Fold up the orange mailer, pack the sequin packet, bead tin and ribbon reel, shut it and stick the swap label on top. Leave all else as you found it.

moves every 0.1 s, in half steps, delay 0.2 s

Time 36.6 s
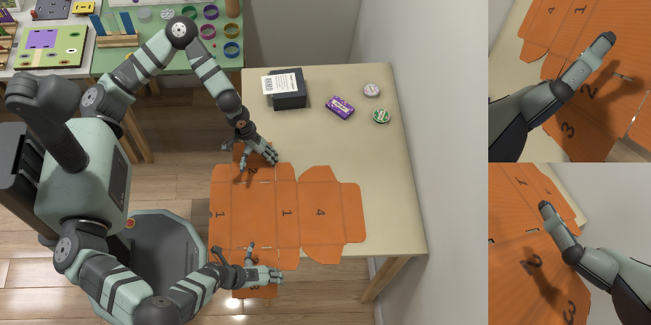C563 R496842332517598503597482516041t598535541i518588604m503590605r489590602e445743286 L485837429465593509409464522081t603480537i523380581m505373587r485378581e443744474

R500500502i499493502 L496504502m499505505 B499500500
R506500502i499494502 L500506502m498503503 B497500500
R512500502i499497501 L506506504m497500500 B494500500
R516498502i500503499 L512504504m496498498 B491499499
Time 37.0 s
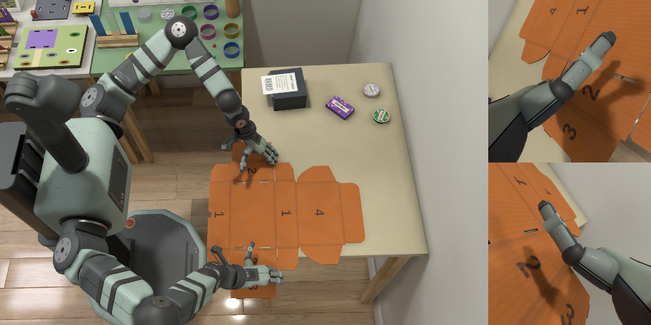C563 R497842332517598503597482516038t598535541i517581607m503590605r489590602e445743286 L486837429465593508409464523081t603480537i523380581m504373588r485378581e443744474

R520498503i501510497 L518504506m496497496 B488499499
R526500503i502513496 L524504505m496497496 B487499499
R530500505i502512496 L528504505m498497495 B486500499
R532498507i500504498 L530502507m500499498 B485500498
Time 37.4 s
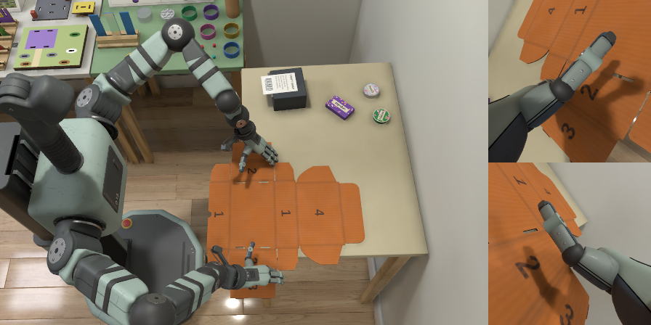C563 R496842332517598503597482515042t598535541i518590604m503590605r489590602e442743287 L485837429464593509410463523081t603480537i523380581m501369583r485378581e440744472

R530498505i500499501 L528500507m503502501 B485499498
R526498505i499497501 L526500507m505505506 B485499499
R526498503i500497501 L524500502502498500500m507508509 B487499499
R522498502500498500500 L518500502m507504506 B489500499
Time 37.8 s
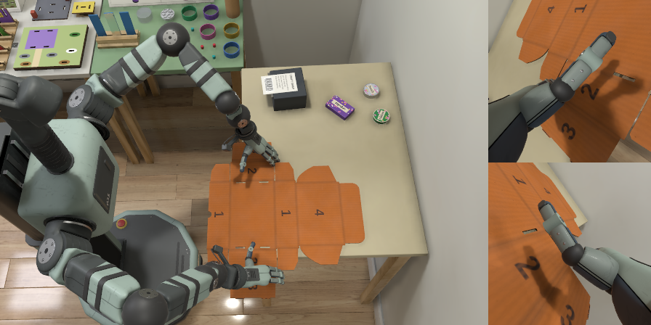C563 R496842332517598503597482515043t598535541i518591603m503590605r489590602e438744290 L485837430464593509410463523081t603480537i523379581m503369582r485378581e436745468

R516498502 L512500502m505505506 B492500499
R510500502i500499501 L508502502m502505506 B494500500
Lm498505506e506512498
Lm495505506
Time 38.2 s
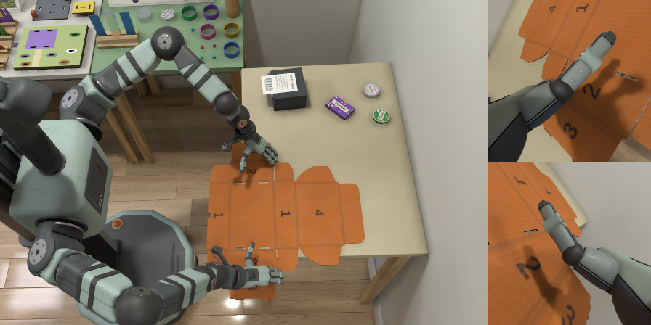C563 R496842332517598503597483516042t598535541i518589604m503590605r489590602e435744291 L485837430465593509410463522081t603480537i523379581m507371586r485378581e434745466

Ri500501500 Lm492505505
Lm491505504
R498498500 Lm491504503
L496504504m493503501
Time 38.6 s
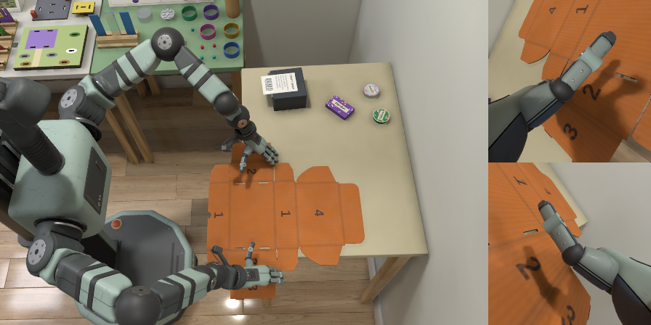C563 R496842332517598503597483516042t598535541i518589604m503590605r489590602e435744291 L486837429465593509410464523081t603480537i523379581m501372587r485378581e434746467

Lm498501500
Lm504499500
Lm509499500
Lm512501501
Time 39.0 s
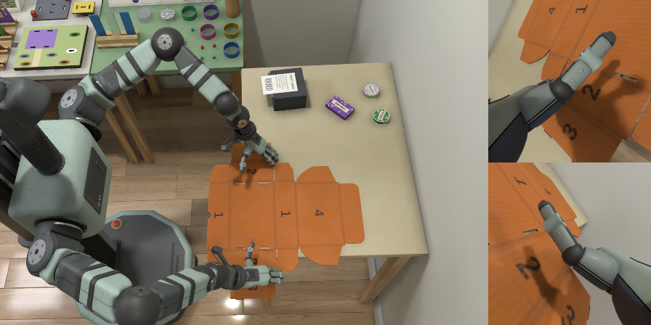C563 R496842332517598503597483516042t598535541i518589604m503590605r489590602e435744291 L485837429465593509410464523081t603480537i523379581m499372586r485378581e434747467

Lm513500500
R498494500506502502500 L492486498498506496500m511501501
R498482498520506506500 L478460492494516490500m505502502
R498472498532508511500 L460452479490524486500m496503504
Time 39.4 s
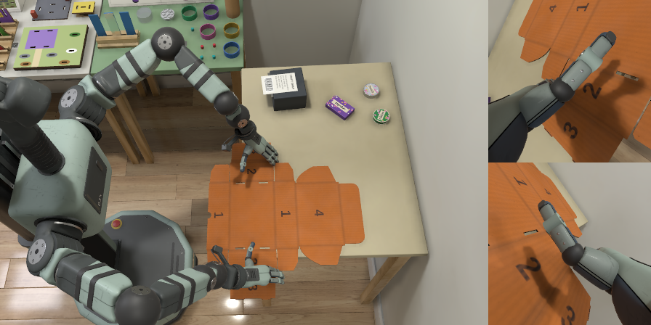C563 R497842332517599504597483515042t598535541i518589604m503590605r489590602e434744290 L485836430466593509409464523081t603480537i523379581m511370585r485378581e433746468

R498470498534508511500 L441474461490526486500m491499499
R500472498536508511500 L431498447490526486500m492496495
R506476496536510511500 L429510441490526486500
R510478496536510513500 L429514439490524486500
